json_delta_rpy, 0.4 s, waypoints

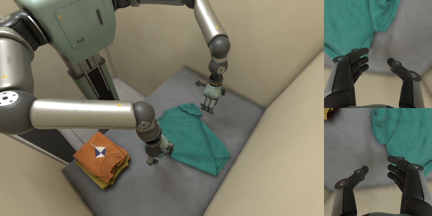R 626 -139 124, 14 6 -99, 4 100 6, 45, tips 0 -32 145, 23 30 146, 0 31 147, -23 31 147. L 665 223 131, 19 -8 -98, 3 100 -7, 45, tips 0 32 145, 23 -30 147, 0 -31 147, -23 -30 147. Base. Camera 774 -291 785, -38 43 -82, 77 64 -2

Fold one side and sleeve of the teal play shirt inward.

{"right": {"position": {"x": 4.1, "y": 0.7, "z": -3.1}, "rotation": {"roll": -0.1, "pitch": 0.3, "yaw": 0.0}, "thumb": {"thumb_x": 0.0, "thumb_y": -0.1, "thumb_z": -0.1}, "index": {"index_x": 0.0, "index_y": 0.1, "index_z": -0.1}, "middle": {"middle_x": 0.0, "middle_y": 0.1, "middle_z": -0.1}, "ring": {"ring_x": 0.0, "ring_y": 0.1, "ring_z": -0.1}}, "left": {"position": {"x": 4.2, "y": 0.5, "z": -3.6}, "rotation": {"roll": -0.1, "pitch": -0.1, "yaw": 0.1}, "grip": 0.35, "thumb": {"thumb_x": 0.0, "thumb_y": 0.1, "thumb_z": -0.1}, "index": {"index_x": 0.0, "index_y": -0.1, "index_z": -0.1}, "middle": {"middle_x": 0.0, "middle_y": -0.1, "middle_z": -0.1}, "ring": {"ring_x": 0.0, "ring_y": -0.1, "ring_z": -0.1}}, "base": {"forward": -31.7, "left": -3.1, "turn_left": 0.2}}
